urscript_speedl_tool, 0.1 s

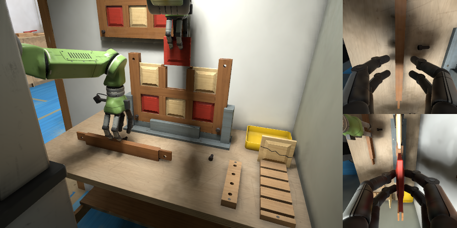R 22 96 834, 1 100 1, 34 -2 94, 9, tips 19 -12 146, 18 13 146, -18 13 146, -18 -12 146. L -187 392 700, 0 100 0, 35 0 94, 42, tips 18 29 146, 18 -29 147, -18 -29 146, -18 29 146. Base. Camera 470, 0 41 91, 100 -1 0

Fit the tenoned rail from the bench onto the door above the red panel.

speedl(in_tool([0.009, 0.000, 0.023, 0.00, 0.00, 0.00]), a=5) # right
rq_move(255) # right
set_thumb([0.000, 0.000, 0.000]) # right
set_index([0.000, 0.000, 0.000]) # right
set_middle([0.000, 0.000, 0.000]) # right
set_ring([0.000, 0.000, 0.000]) # right
speedl(in_tool([0.000, 0.000, 0.000, 0.00, 0.00, 0.00]), a=5) # left
rq_move(170) # left
set_thumb([0.000, 0.000, 0.000]) # left
set_index([0.000, 0.000, 0.000]) # left
set_middle([0.000, 0.000, 0.000]) # left
set_ring([0.000, 0.000, 0.000]) # left
set_base([0.000, 0.000, 0.00])
